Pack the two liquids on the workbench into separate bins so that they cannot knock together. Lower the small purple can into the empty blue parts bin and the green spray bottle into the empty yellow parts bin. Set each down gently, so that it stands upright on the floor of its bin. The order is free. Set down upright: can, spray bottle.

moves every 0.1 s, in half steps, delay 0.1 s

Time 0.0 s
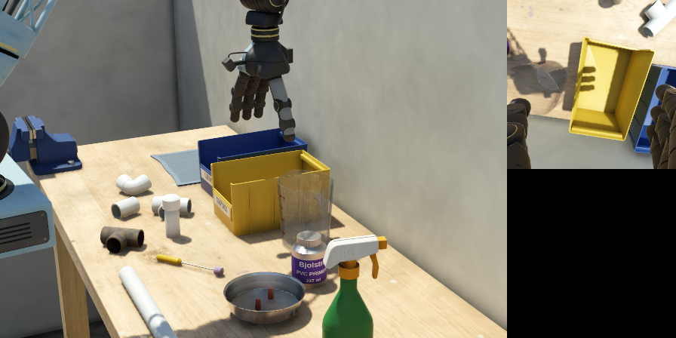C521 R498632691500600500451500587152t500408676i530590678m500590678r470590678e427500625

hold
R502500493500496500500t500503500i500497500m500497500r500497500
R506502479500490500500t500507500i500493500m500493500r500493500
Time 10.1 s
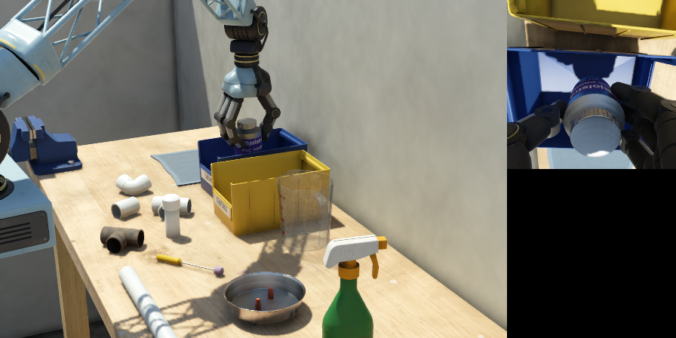C521 R487661745500600500409500459060t500460675i530532677m500543678r470530677e446533653

R497572499
R499548498
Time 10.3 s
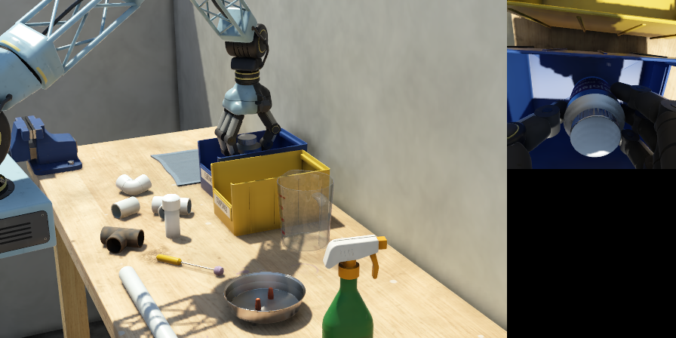C521 R487670745499600500409499459060t500460675i530532677m500543678r470530677e448538655

R500532500
R500522500
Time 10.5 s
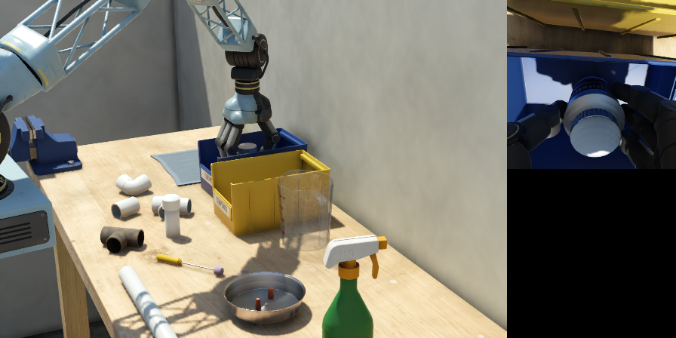C521 R487675745500600500409500459060t500460675i530532677m500543678r470530677e449541656

R498518501i500489497m500474494r500493499
R500508500
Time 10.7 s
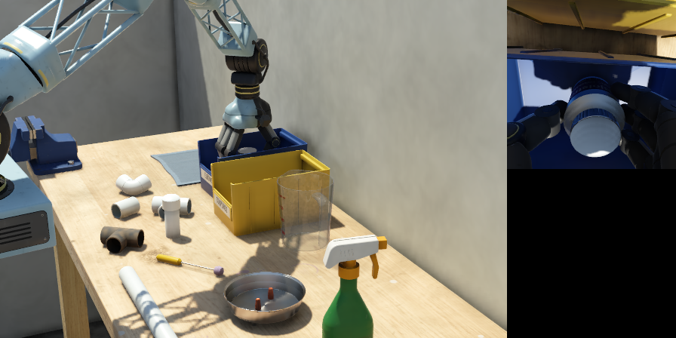C521 R487677745500600500409500459060t500460675i530532677m500543678r470530677e449543657

hold
hold
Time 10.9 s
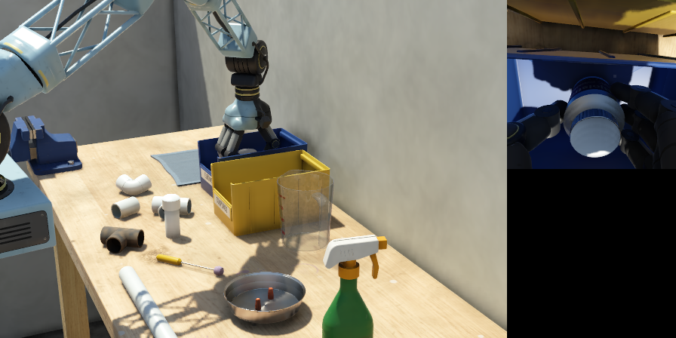C521 R487678745500600500409500459060t500460675i530531677m500543678r470530677e450544657

hold
R497504499t500520496i500492498m500480496r500495499
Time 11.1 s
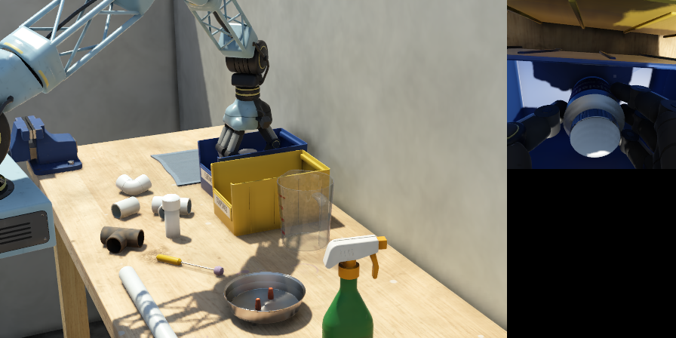C521 R487678745499600500409500459060t500460675i530531677m500543678r470530677e450544657

Rt500507499i500497499m500493499r500498499
R500504500t500500499i500501500m500501500r500501500
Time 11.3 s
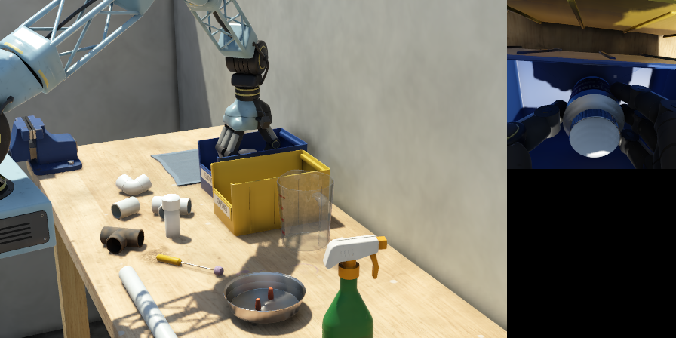C521 R487678745499600500409500459060t500459675i530531677m500543678r470529677e450544657

R500504500t500500499
Ri500501500m500501500r500501500
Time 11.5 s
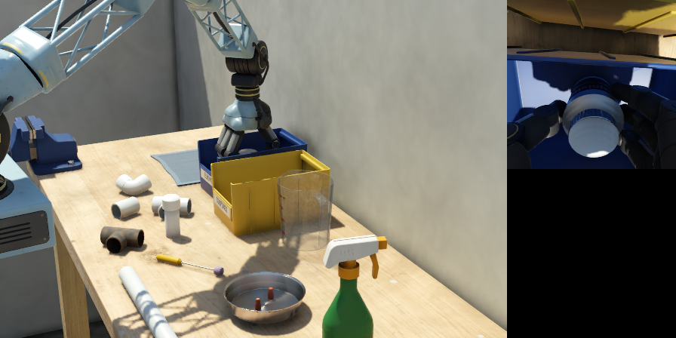C521 R487678745499600500409499459063t500458675i530532677m500544678r470530677e450544657

Rt500500501i500501500m500501500r500501500
Rt500498500i500503500m500503500r500503500
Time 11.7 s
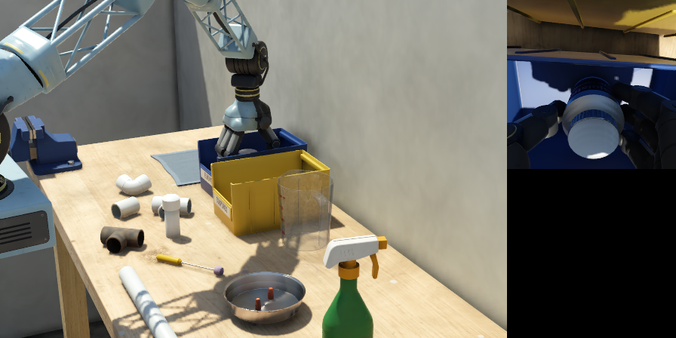C521 R487678745499600500409500459064t500457675i530533677m500545678r470531677e450544657

Rt500494500i500510500m500507500r500511500
Rt500489500i500518500m500509500r500520500
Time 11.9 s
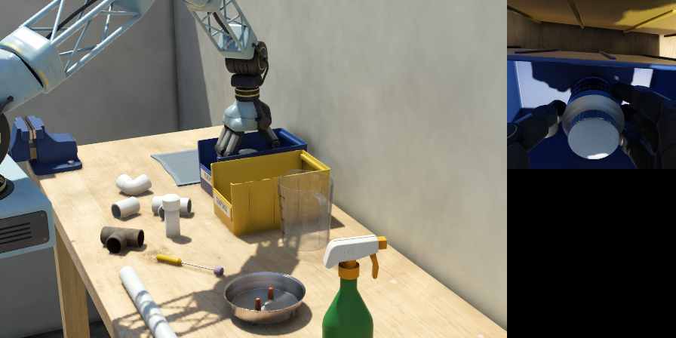C521 R487679745500600500409500459067t500456675i530535677m500546678r470533677e450544657

Rt500488501i500517501m500510500r500518501
Rm500508500r500512501
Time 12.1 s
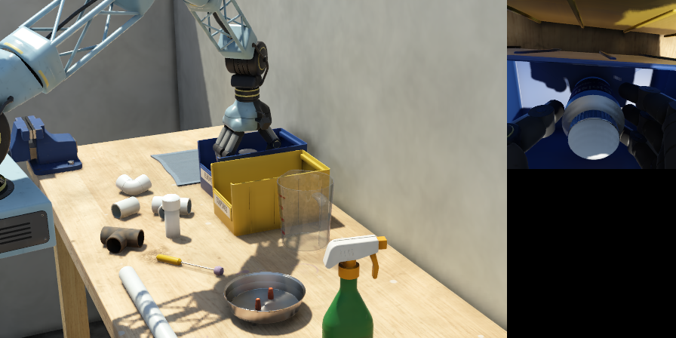C521 R487679745500600500409500459078t500450675i530546677m500552678r470545677e450544657

Rt500496500m500504500
Rm500501500r500502500
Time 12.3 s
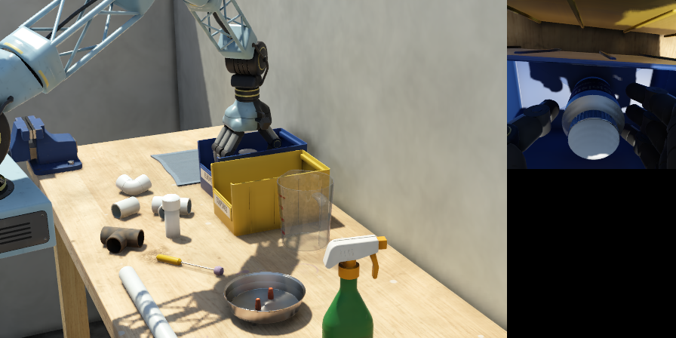C521 R487679745500600500409500459089t500445676i530552678m500557678r470552678e450544657

R500486500m500498500
R500470500
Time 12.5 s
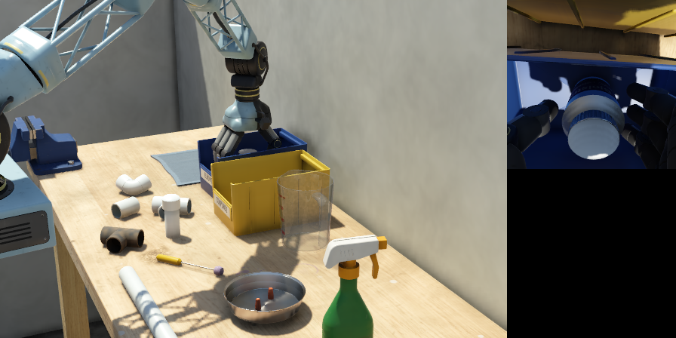C521 R487678745500600500409500459089t500444676i530553678m500557678r470553678e450544657

R500444500m500497500
R500422500t500501500i500499500m500499500r500499500e480458485
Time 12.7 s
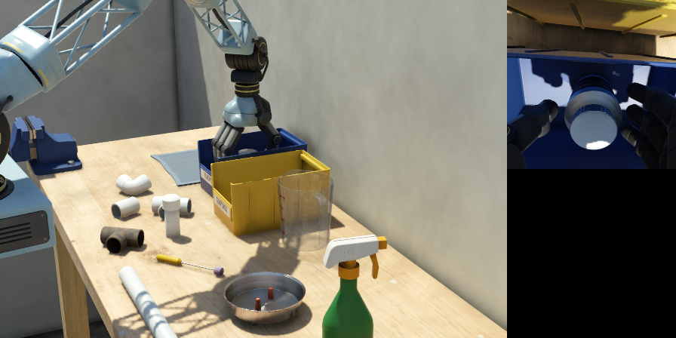C521 R487675745500600500409500459088t500444676i530553678m500556678r470553678e449542657

R499402498t500505500i500496500m500496500r500495500
R499390498t500508500i500492500m500493500r500492500
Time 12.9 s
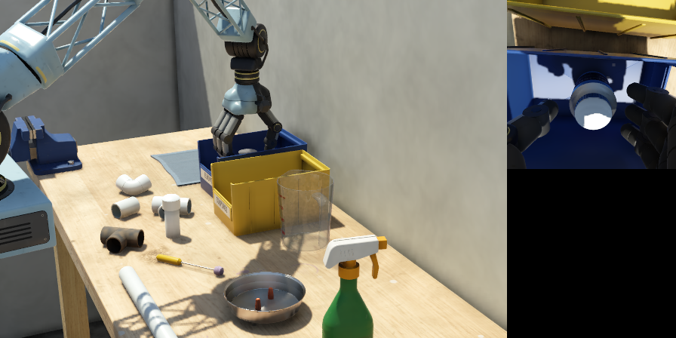C521 R487666745500600501409500459087t500445676i530553678m500555678r470553678e447538655

R503386491498504501500t500511500i500490500m500490500r500490500
R507388483499510503500t500510500i500495500m500489500r500495500
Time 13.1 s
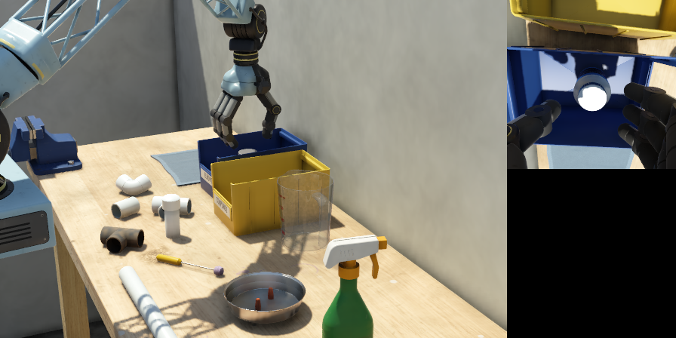C521 R487654745500600501409500459078t500449676i530548678m500551678r470548678e445532652

R508392468499516503500t500505500i500495500m500495500r500495500
R511400452499522503500t500504500i500495500m500495500r500495500
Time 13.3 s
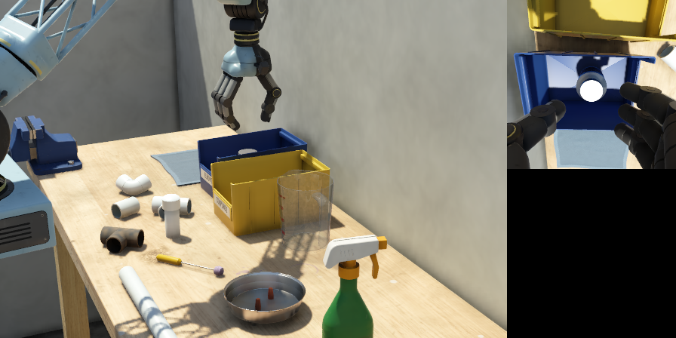C521 R488642743499600500407499463066t500455676i530544678m500544678r470544678e443527649

R515414432498526501500i500498500m500499500r500499500
R520430415498528501500t500509498i500496499m500495499r500496499
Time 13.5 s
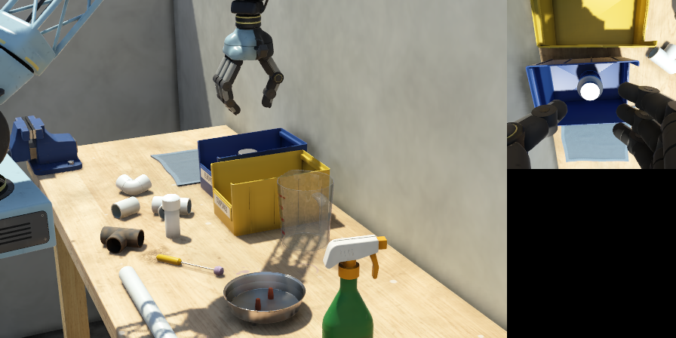C521 R489632737499600500404499471063t500456676i530541678m500543678r470541678e441520643

R524448401499528503500t500501500i500499500m500498500r500499500
R526466394499530503500t500503500i500497500m500498500r500498500
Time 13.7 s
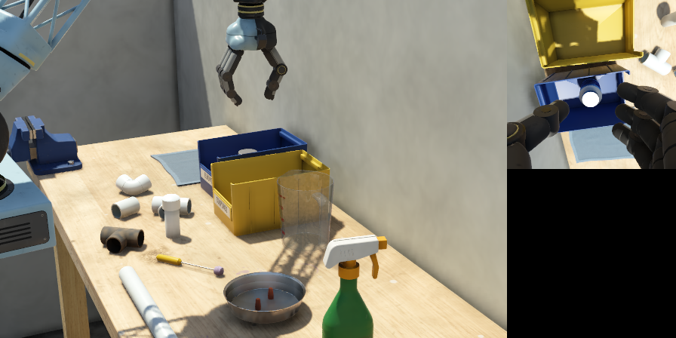C521 R491625728499600500402499481057t500460675i530540678m500541678r470540678e438513637

R525484391499530503500t500497500i500500501
R525492391499530503500t500498500
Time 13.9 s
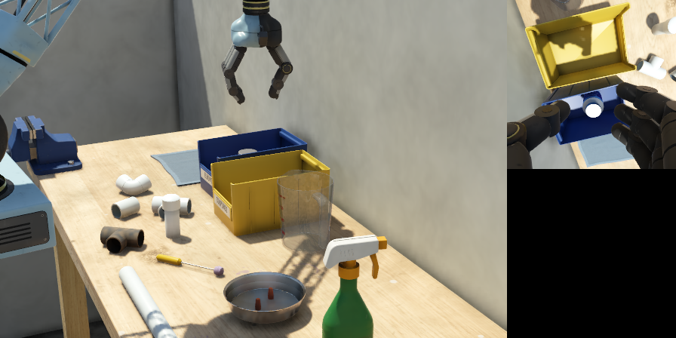C521 R494622716498600501400498492056t500460675i530539678m500540678r470540678e437508629

R526496388499530503500i500501500e482462447
R528498387499530503500e481466449
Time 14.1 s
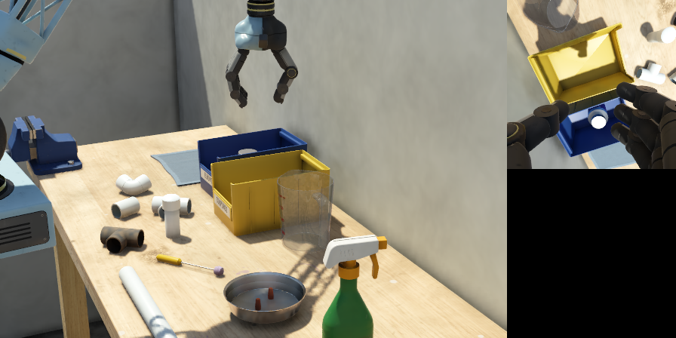C521 R496622705498600501400498503058t500459675i530540679m500540678r470539678e435503623

R526500386499530503500r500501500
R526500388499530503500
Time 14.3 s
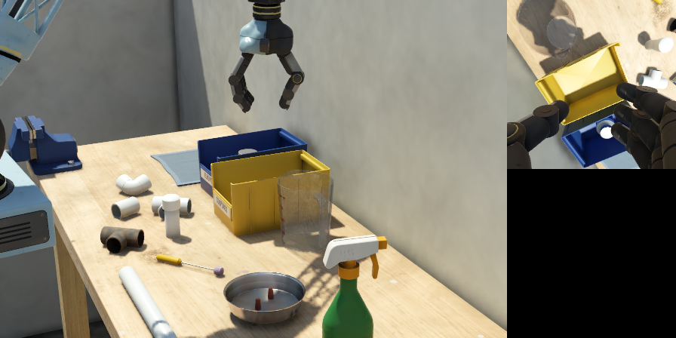C521 R499622693497600501401497514058t500459675i530540678m500540678r470539678e433499617

R526500388499528503500
R526500388500528500500
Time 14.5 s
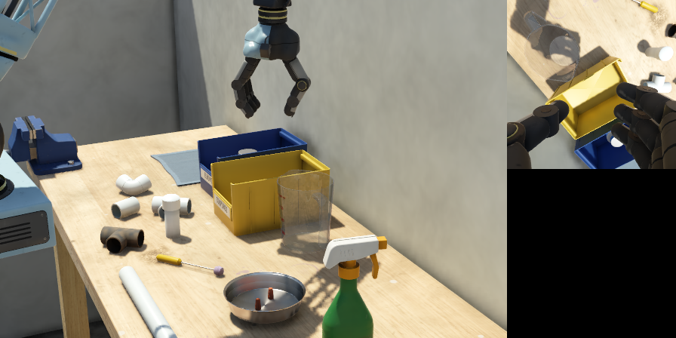C521 R501622681496600502403496525058t500459675i530540678m500540678r470540678e431497612

R524500389500530500500
R526498386499530503500
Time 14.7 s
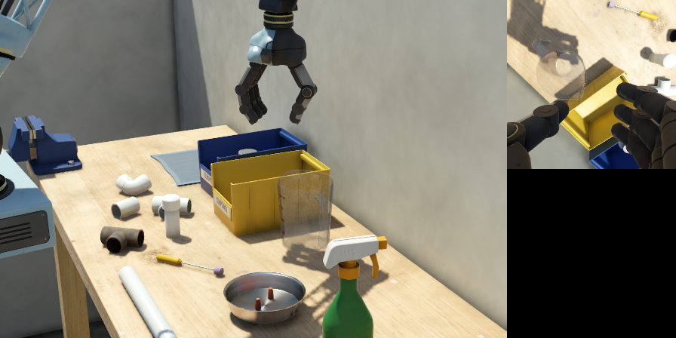C521 R504622669497600502406496535058t500459675i530540678m500540678r470540678e430494607

R526498388499530503500
R526500388499530503500
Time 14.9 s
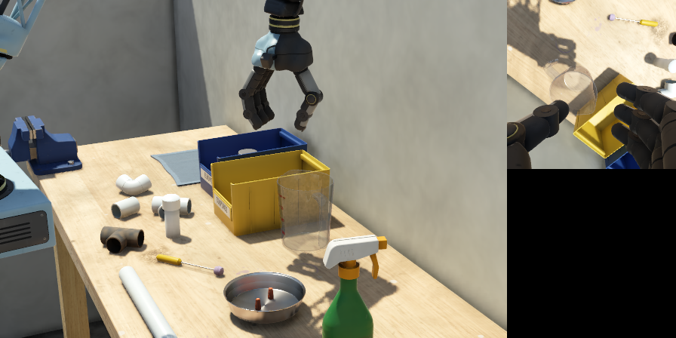C521 R507622654496600503412495547058t500458675i530540678m500540678r470540678e427491600

R526500388501530502500
R526500388501530502500
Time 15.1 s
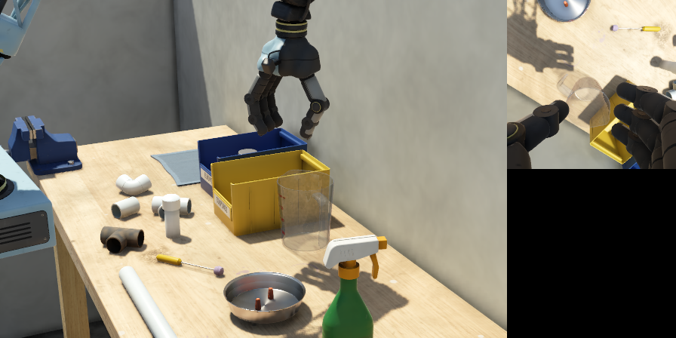C521 R509622646496600503416495554058t500458675i530540678m500540678r470540678e427491598

R526500388500530500500
R524500389500528500500
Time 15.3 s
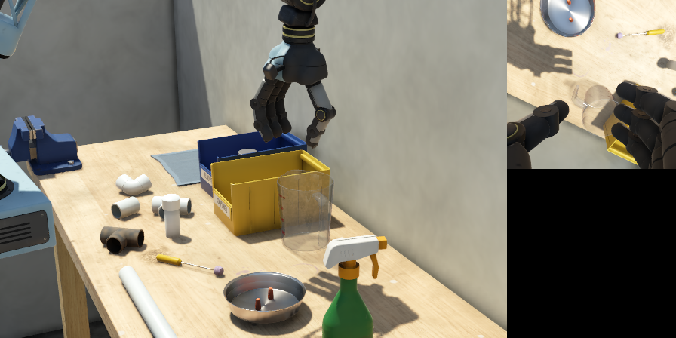C521 R512622634496600504423494563058t500458675i530540678m500540678r470540678e426490593

R524498389500528500500
R526500388499530503500
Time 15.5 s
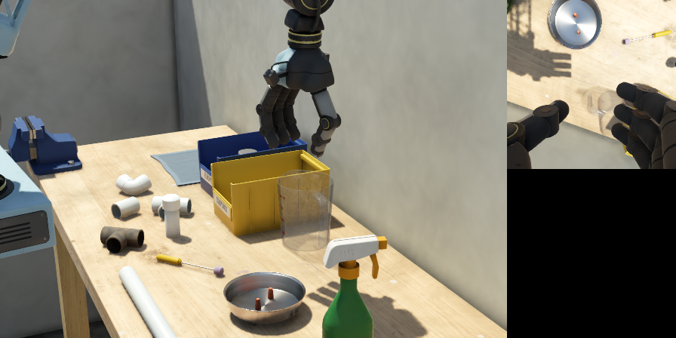C521 R514622622496600505430494571058t500458675i530540678m500540678r470540678e425489590

R526500388499530503500e503500478
R526500388500530500500
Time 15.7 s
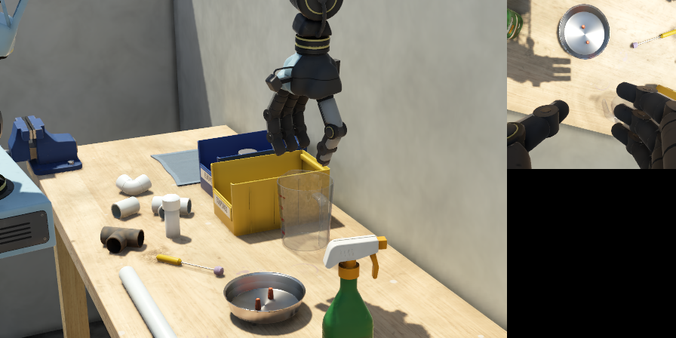C521 R517622610496600506438493578058t500458675i530540678m500540678r470540678e426489586

R524500389500530500500
R524500387500530500500
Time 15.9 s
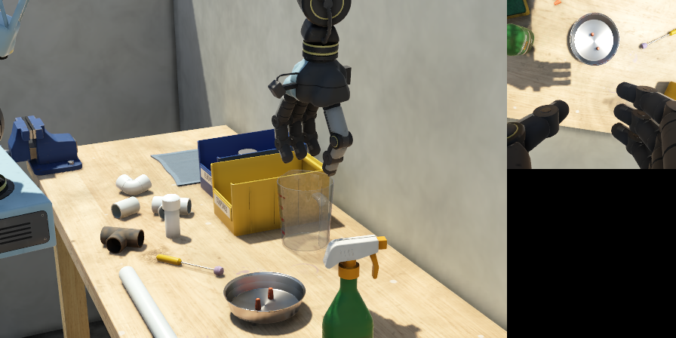C521 R519622599497600507447493585058t500458675i530540678m500540678r470540678e426489584

R526500386500530500500
R526500388500530500500
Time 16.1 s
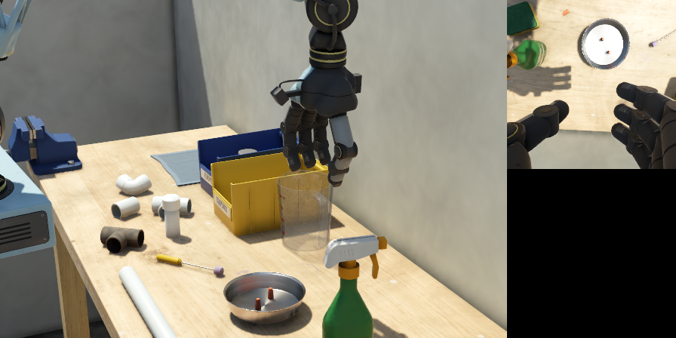C521 R522622587497600507457492590058t500458675i530540678m500540678r470540678e427489581

R524500389500530500500
R524502389500528500500
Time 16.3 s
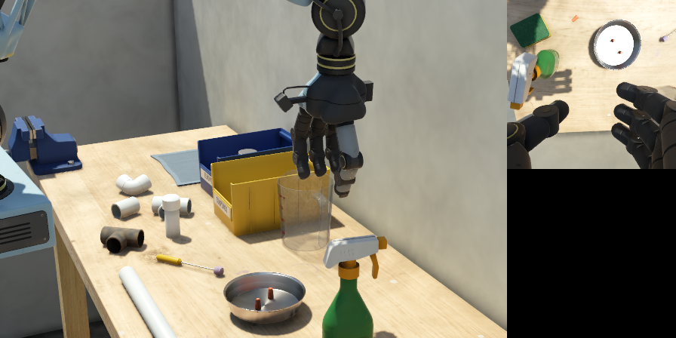C521 R525622575498600508467492594058t500458675i530540678m500540678r470540678e429490577

R525502397500526500500
R522504406498526501500
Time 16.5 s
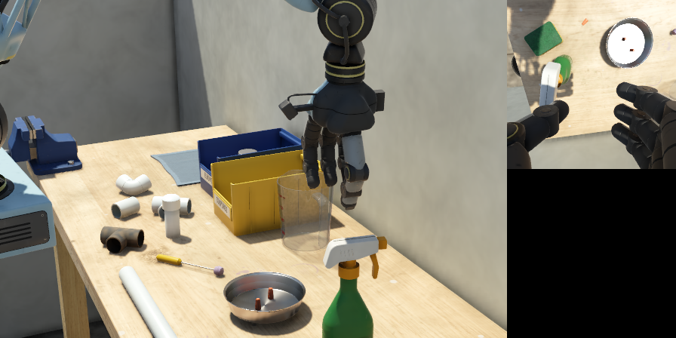C521 R527622563498600509477491597058t500458675i530540678m500540678r470540678e431491574

R517508429498520501500
R510510453499514498500
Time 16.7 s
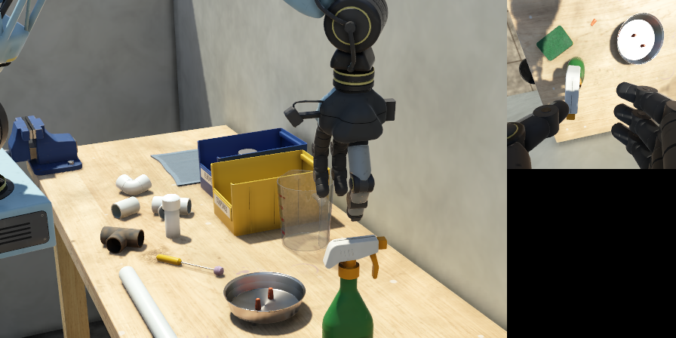C521 R529622554498600508486491599058t500458675i530540678m500540678r470540678e434493571

R504508475499508498500
hold
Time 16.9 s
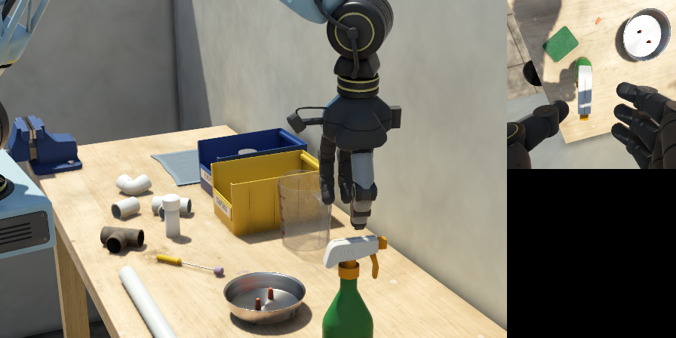C521 R530623550499600509490491599058t500458675i530540678m500540678r470540678e435494569

hold
hold
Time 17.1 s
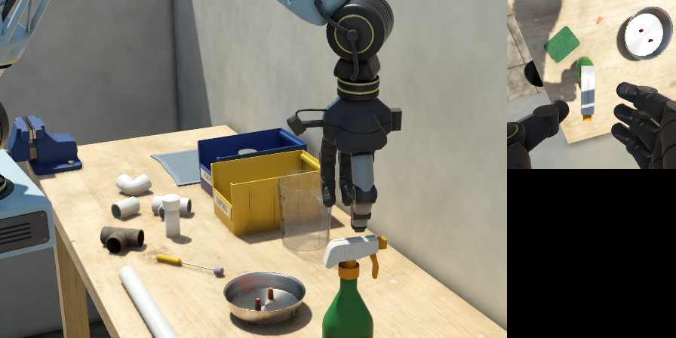C521 R530624549500600509491491599058t500458675i530540678m500540678r470540678e436494568

hold
hold
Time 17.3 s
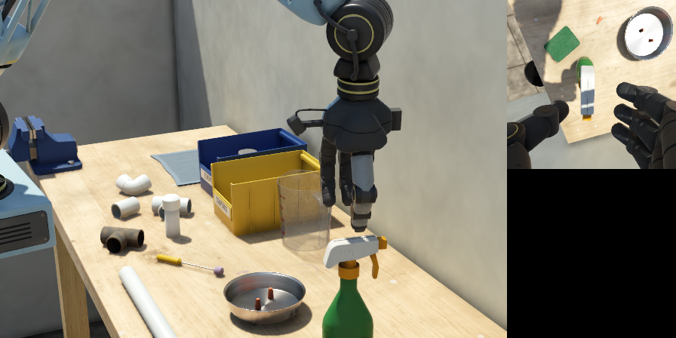C521 R530624549500600508491492599058t500458675i530540678m500540678r470540678e435494568

hold
R499500503
hold
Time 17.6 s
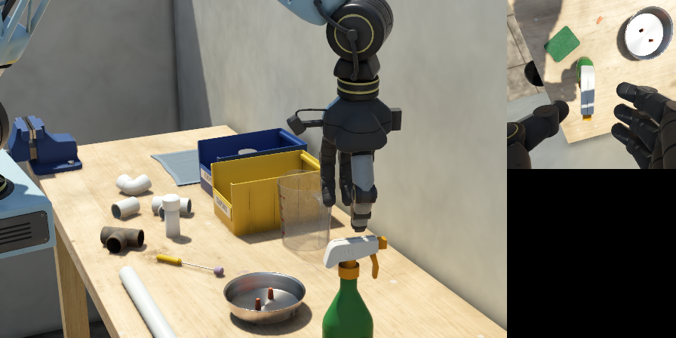C521 R530624549500600508491492599058t500458675i530540678m500540678r470540678e435494568

hold
hold
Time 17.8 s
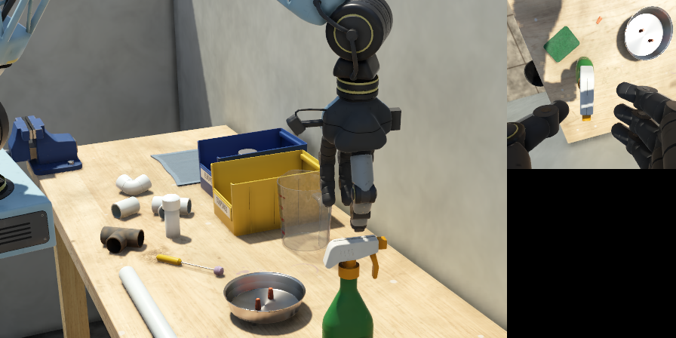C521 R530624550500600508491492599058t500458675i530540678m500540678r470540678e435494569

R500512500
R501526497500498500500
R501542497500496500500
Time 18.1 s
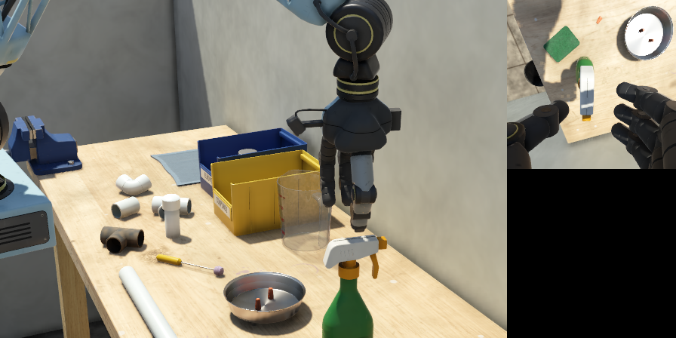C521 R530624550500600508491492599058t500458675i530540678m500540678r470540678e436494568

R503550497500496500500
R501550497
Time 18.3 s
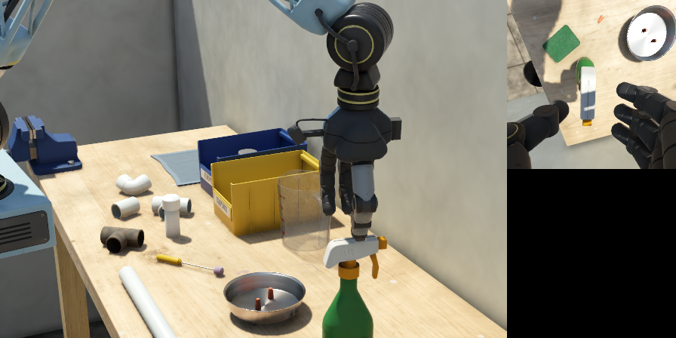C521 R530629549499600508489492599058t500458675i530540678m500540678r470540678e438496568

R499546498e524516503
R500536500
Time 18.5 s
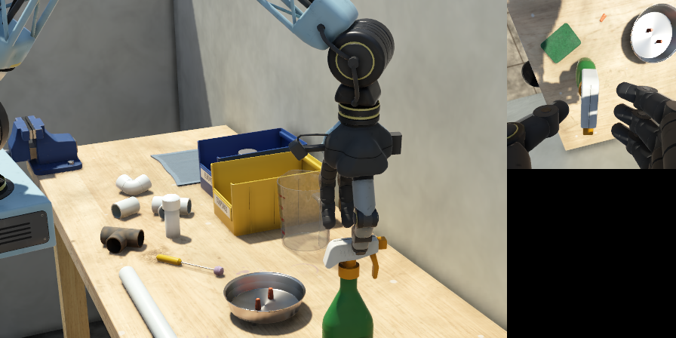C521 R531634549499600508488492599058t500458675i530540678m500540678r470540678e441498567

R498526501
R500514500
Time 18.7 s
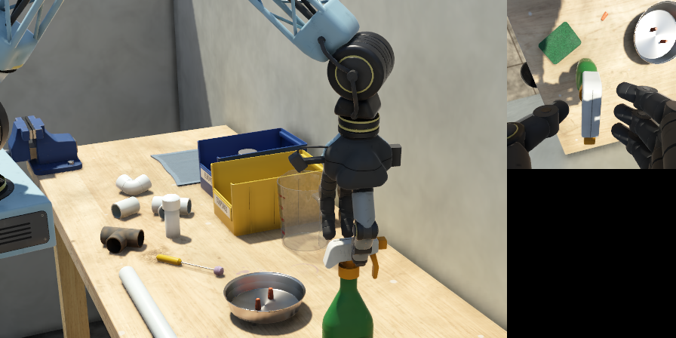C521 R531638549499600508489492599058t500458675i530540678m500540678r470540678e443499568

hold
hold
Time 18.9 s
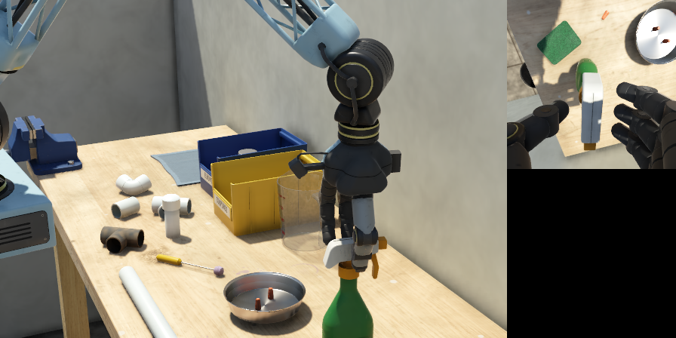C521 R531640549499600508488492599058t500458675i530540678m500540678r470540678e444500567

Rt500501501i500498500m500498500r500499500
Rt500504501i500494500m500495500r500495500
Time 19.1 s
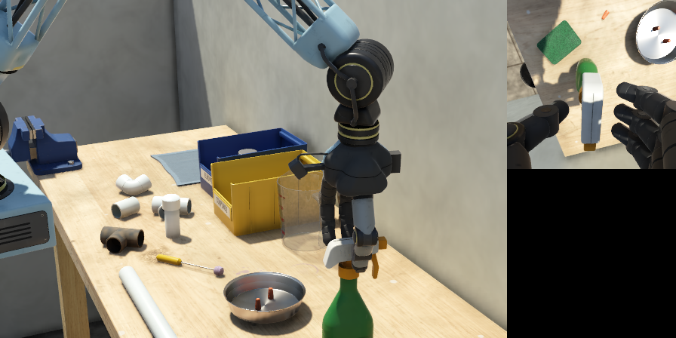C521 R531640549499600508488492599058t500458675i530540678m500540678r470540678e444500567

Rt500508500i500491500m500492500r500492500
Rt500511500i500489500m500490500r500489500
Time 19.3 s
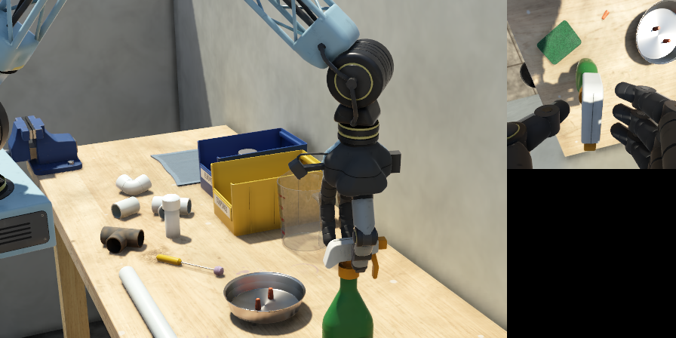C521 R531640549499600508488492599053t500460676i530536678m500537678r470537678e444500567

Rt500512500i500489500m500489500r500489500
Rt500512500i500489500m500488500r500489500
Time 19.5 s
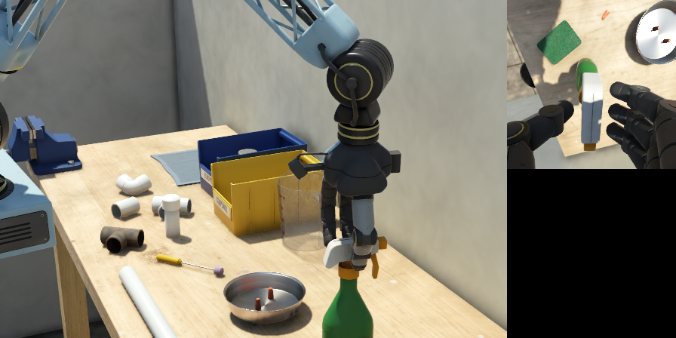C521 R531640549499600508488492599041t500467676i530530678m500531678r470531678e444500567

Rt500512500i500489500m500488500r500489500
Rt500503499i500497499m500498500r500499500
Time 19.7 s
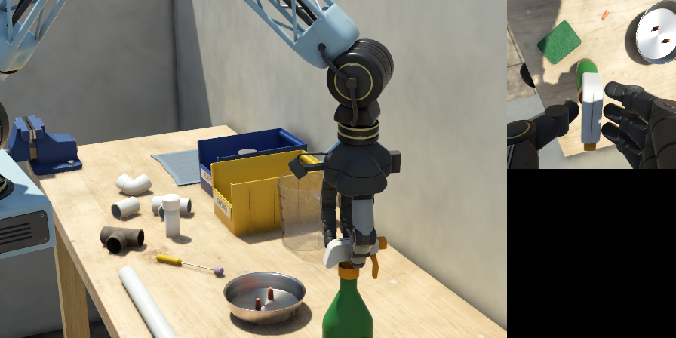C521 R531640549499600508488492599027t500473676i530523678m500524678r470524678e444500567

Rt500511496i500493498m500495498r500495498
Rt500520492i500489496m500491496r500491497
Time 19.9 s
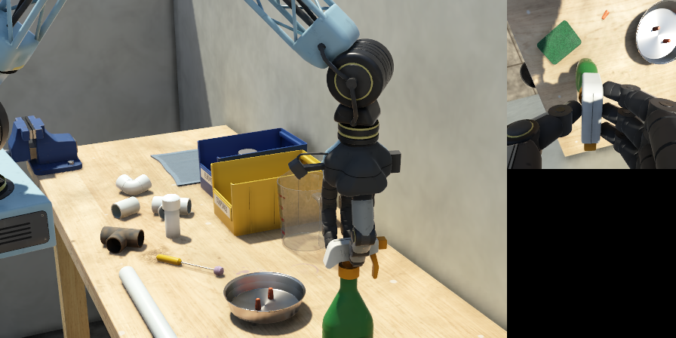C521 R531640549499600508488492599022t500476676i530521678m500521678r470522678e444500567

Rt500525489i500486495m500487495r500487496
hold
